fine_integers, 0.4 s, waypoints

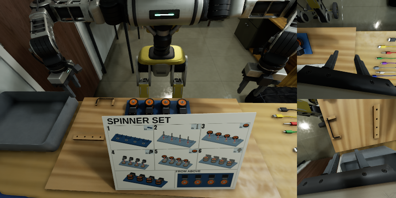R 313 -391 162, 0 0 -100, 100 1 0, 50. L 313 349 160, 0 0 -100, 23 97 0, 50. Base. Camera 701 -24 593, -62 -6 -78, -5 100 -4
31287,-39133,16161,22152,22270,38,5006,31316,34939,15972,-3679,-31182,34,5038,0,0,0

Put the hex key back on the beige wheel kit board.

done
